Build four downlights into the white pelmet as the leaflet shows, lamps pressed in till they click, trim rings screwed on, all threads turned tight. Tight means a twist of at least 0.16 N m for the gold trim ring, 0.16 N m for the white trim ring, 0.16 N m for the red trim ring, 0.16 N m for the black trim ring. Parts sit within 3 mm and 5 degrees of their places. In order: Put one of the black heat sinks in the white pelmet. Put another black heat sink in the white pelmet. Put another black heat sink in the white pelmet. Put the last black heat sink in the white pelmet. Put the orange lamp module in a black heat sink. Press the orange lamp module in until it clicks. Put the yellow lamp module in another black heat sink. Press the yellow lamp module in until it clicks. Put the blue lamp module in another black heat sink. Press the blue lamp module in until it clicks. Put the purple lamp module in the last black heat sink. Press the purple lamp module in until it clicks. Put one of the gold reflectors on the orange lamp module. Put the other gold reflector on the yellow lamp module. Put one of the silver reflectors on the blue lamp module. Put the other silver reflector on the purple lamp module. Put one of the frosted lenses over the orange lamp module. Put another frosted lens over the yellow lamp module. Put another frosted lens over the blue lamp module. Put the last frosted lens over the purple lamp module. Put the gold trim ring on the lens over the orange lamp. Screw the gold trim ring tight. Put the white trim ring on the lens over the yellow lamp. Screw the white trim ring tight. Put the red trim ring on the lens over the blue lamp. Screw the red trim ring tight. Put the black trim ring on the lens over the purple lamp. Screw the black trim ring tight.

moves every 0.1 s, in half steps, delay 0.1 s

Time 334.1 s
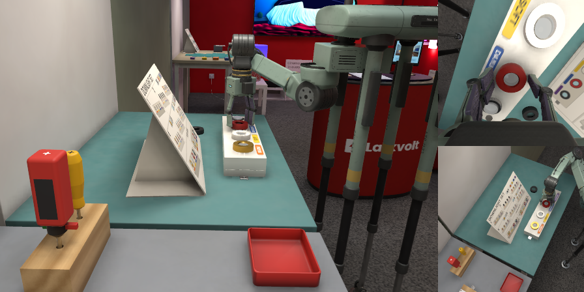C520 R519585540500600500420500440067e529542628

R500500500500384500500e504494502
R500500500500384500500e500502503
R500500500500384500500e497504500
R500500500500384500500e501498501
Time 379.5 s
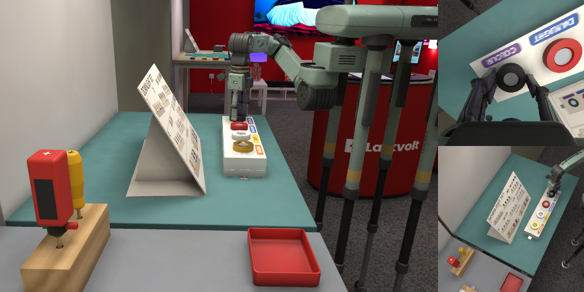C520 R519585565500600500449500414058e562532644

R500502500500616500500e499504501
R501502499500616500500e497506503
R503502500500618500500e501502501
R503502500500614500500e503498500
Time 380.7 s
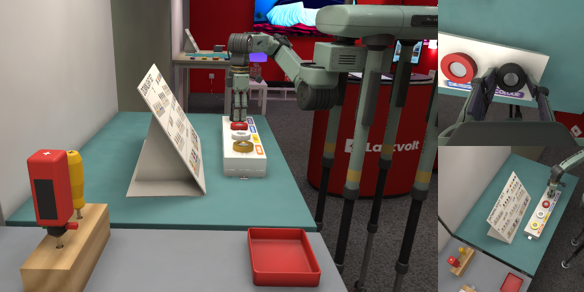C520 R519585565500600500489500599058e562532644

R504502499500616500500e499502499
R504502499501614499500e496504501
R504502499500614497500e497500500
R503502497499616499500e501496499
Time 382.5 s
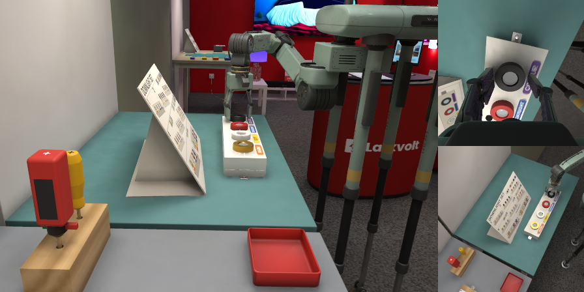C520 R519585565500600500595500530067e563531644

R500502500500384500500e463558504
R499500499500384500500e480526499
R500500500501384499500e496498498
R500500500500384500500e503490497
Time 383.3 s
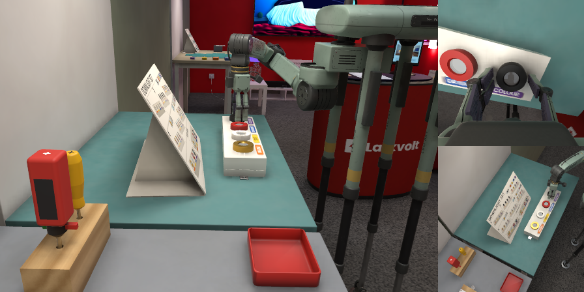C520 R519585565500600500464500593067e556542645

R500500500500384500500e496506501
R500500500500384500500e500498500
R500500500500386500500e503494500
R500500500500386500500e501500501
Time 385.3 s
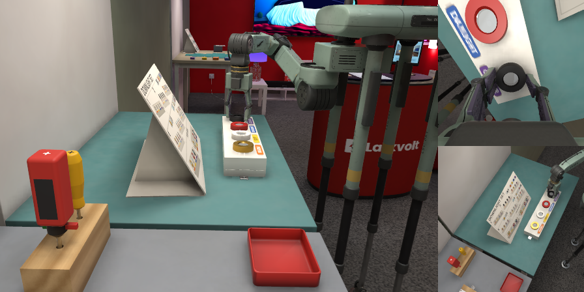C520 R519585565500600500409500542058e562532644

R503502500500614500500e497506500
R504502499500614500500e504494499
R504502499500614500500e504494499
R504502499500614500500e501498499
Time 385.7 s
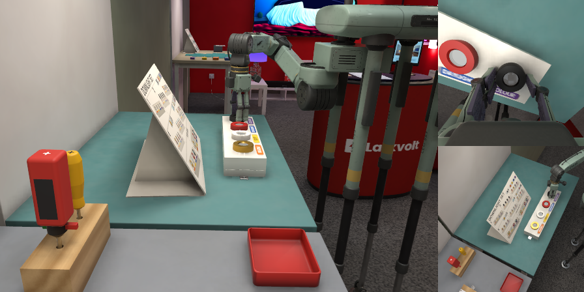C520 R519585565500600500467500594058e562532644

R503502497500614500500e499500499
R503502497500616500500e500498500
R503502497499614499500e497504500
R503502497499612499500e496508501
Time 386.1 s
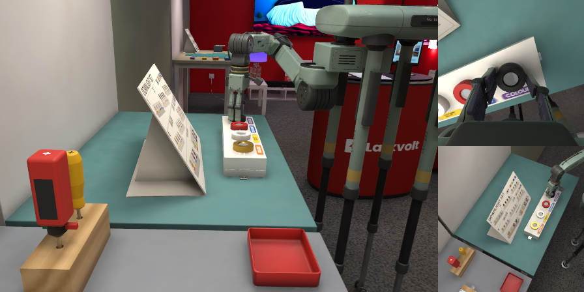C520 R519585565499600500545500589058e563531644

R503502497500614500500e501496499
R503502497500614500500e501494499
R503502497499606499500
R501502499499570499500e512482495
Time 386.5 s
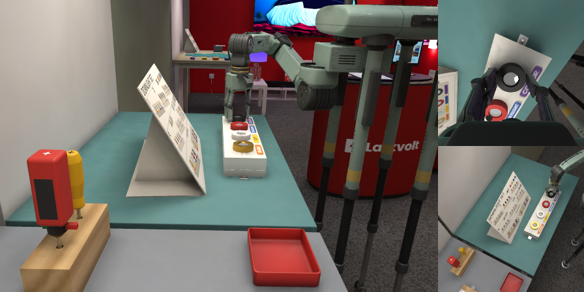C520 R519585565500600501595500530058e563531644

R501502499500530500500
hold
hold
R500500500500500500500
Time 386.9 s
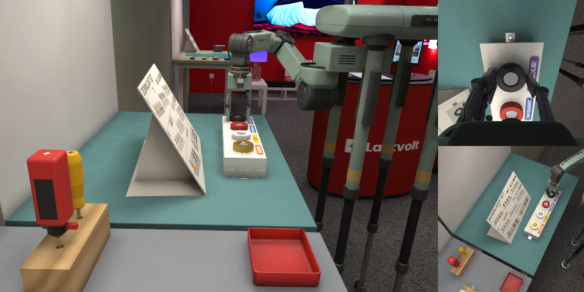C520 R519585565500600500600500500058e564528643

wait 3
R501500499500496500510
R501502499500484500509
R501502499499450499500
R501500499500416500500
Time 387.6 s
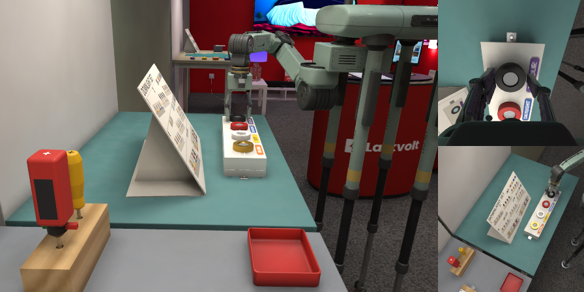C520 R519586565500600500600500509066e564529643

R500500500500400500500
R500500500500396500500e467552506
R499500499500396500500e484522501
R500500500500392500500e496504498
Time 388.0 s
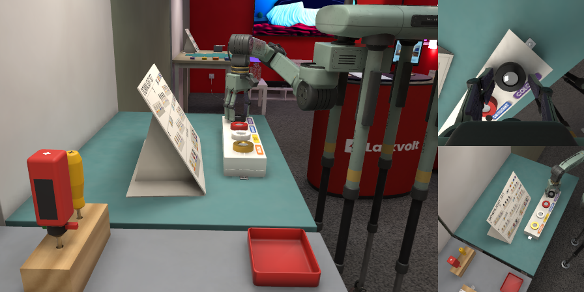C520 R519586565500600500570500572067e557541645

R500500500500394500500e494508500
R500500500500396500500e497502500
R500500500500394500500e503490497
R500500500500396500500e500498500
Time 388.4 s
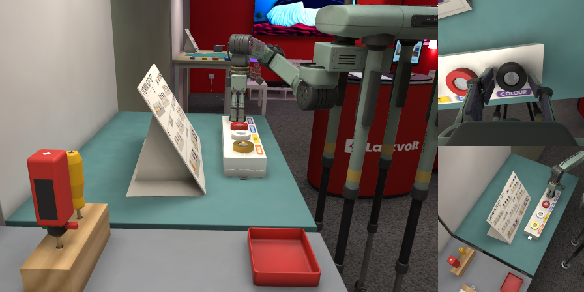C520 R519586565500600500502500600067e556543645

R500500500500394500500e500500500
R500502500500394500500e494508500
R500500500500394500500e499500499
R500500500500396500500e504492499
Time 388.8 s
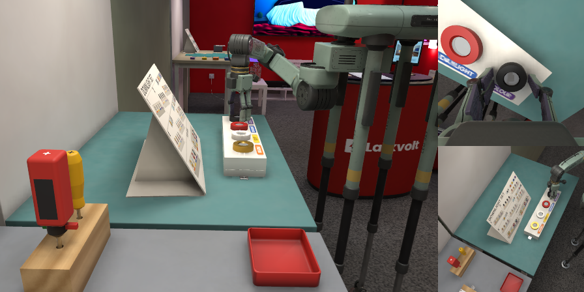C520 R519586565500600500433500574067e556542645

R500500500500396500500e500498500
R500500500500394500500e499502501
R500500500500394500500e504494502
R500500500500400500486e500500500
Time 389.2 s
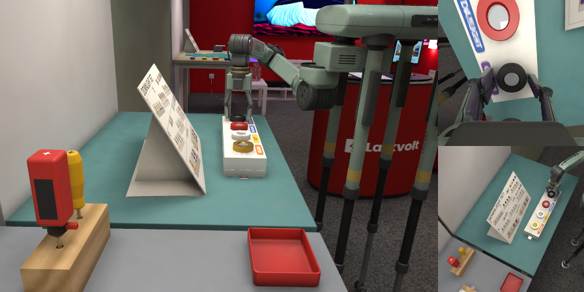C520 R519586565500600500400500509067e556542645

R500500500500424500500e501500501
R500500500500456500500e508488500
R500500500500480500500
hold
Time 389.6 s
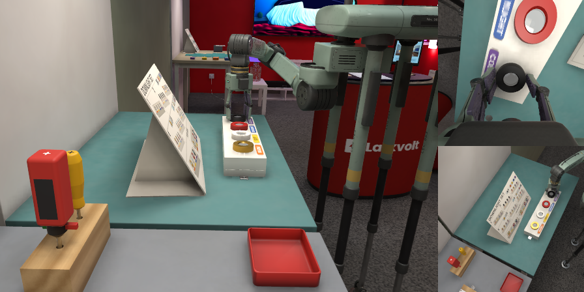C520 R519586565500600500408500462059e557541645

hold
R503500500500500500492
hold
hold
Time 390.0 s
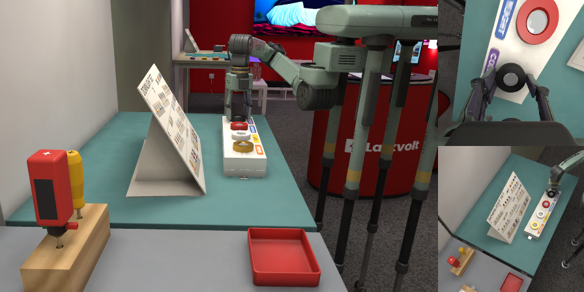C520 R519586565500600500408500461058e557541645

R503500500500544500500e519470496
R503500500500586500500
R503500500500608500500e529454493
R503500500500608500500e519470494
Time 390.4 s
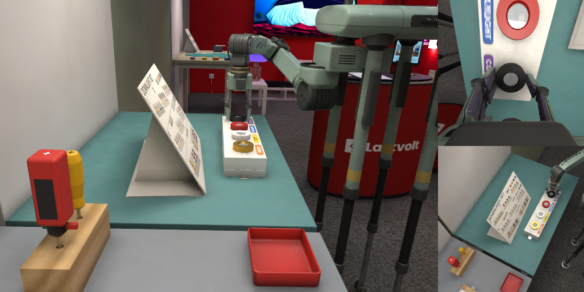C520 R519586565500600500400500498058e560535645

R503500500500608500500e509488497
R503500500500608500500e500502500
R503500500500606500500e504496499
R503500500500602500500e501498499
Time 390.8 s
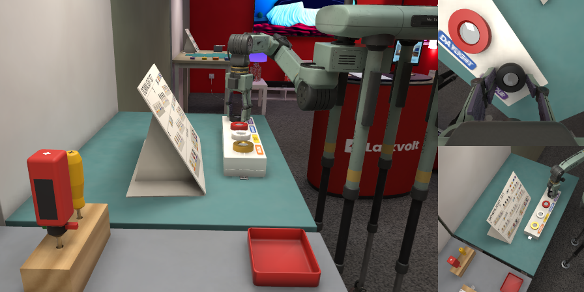C520 R519586565500600500426500567058e562532644

R504500499500584500500e501496499
R504500499500554500500
R504500499500530500500
hold
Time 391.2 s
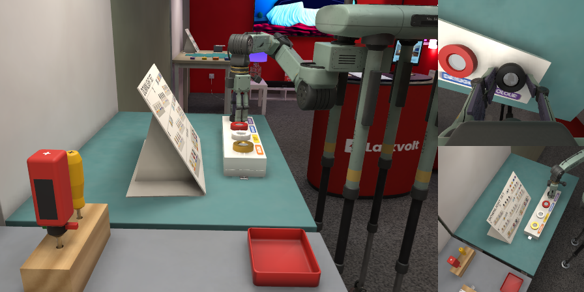C520 R519586565500600500467500594058e563531644

hold
R500500500500500500500
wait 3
R500500500500500500514
hold
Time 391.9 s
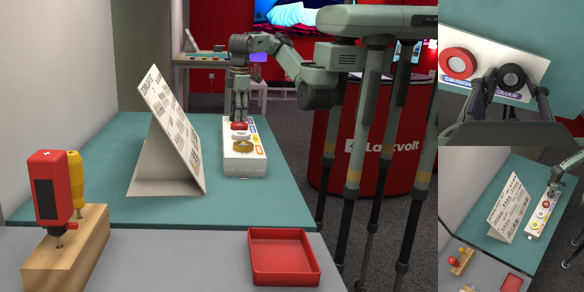C520 R519586565500600500469500595058e563531644

hold
hold
hold
hold
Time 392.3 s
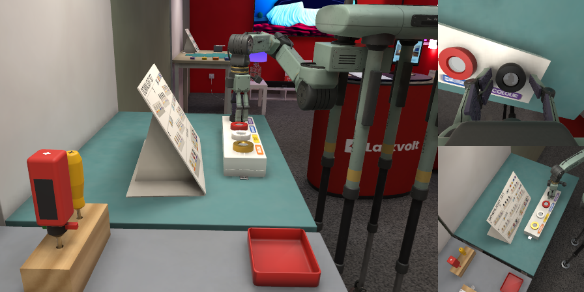C520 R519586565500600500469500595072e563531644

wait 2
R503486497501504499500
R505470493501506499504e490496495
R506454486500510500500
R505442479500516500511
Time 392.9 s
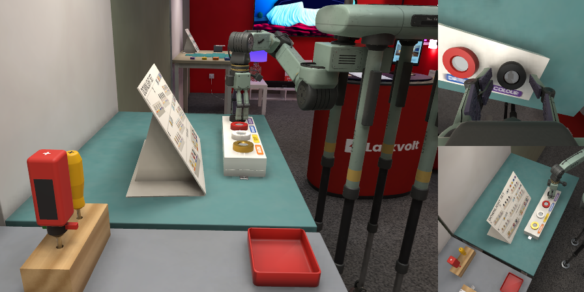C520 R519583564500600500471500596073e562530643

R508430471501522499500e475470479
R508424462500526500507e466474475
R507432466499526499500e460486477
R507442472499522499503e467486476
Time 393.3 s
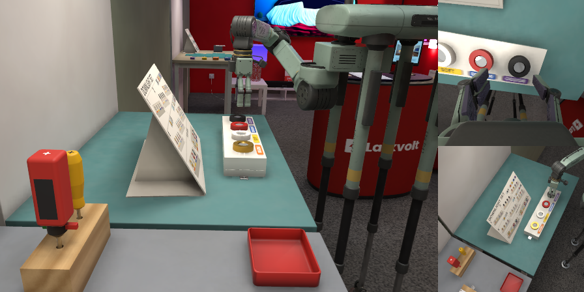C520 R521569559500600500485500599087e558525639

R505458479501516499500
R505472485501510499500
R502484490500506500500e492492491
R500494497e486510499
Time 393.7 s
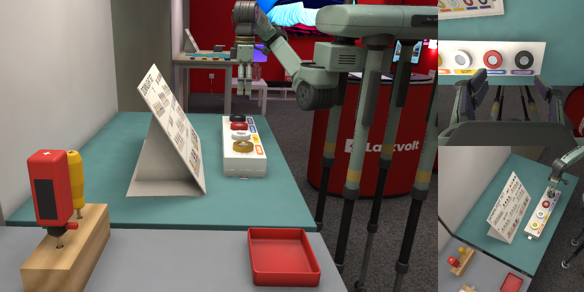C520 R522559554500600501497499600090e554520635

R499498499500502500500e487510501
hold
hold
hold
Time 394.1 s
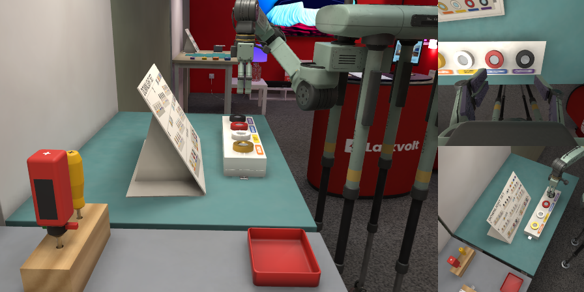C520 R522558553500600501499499600090e552522635

hold
hold
hold
hold
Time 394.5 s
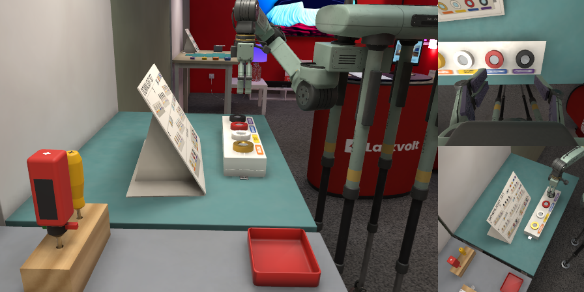C520 R522558553500600501499499600090e552522635

hold
hold
hold
hold
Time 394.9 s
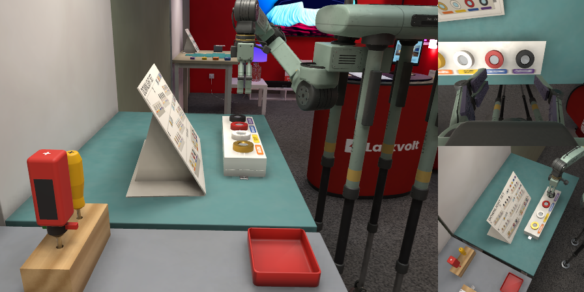C520 R522558553500600501499499600090e552522635

done
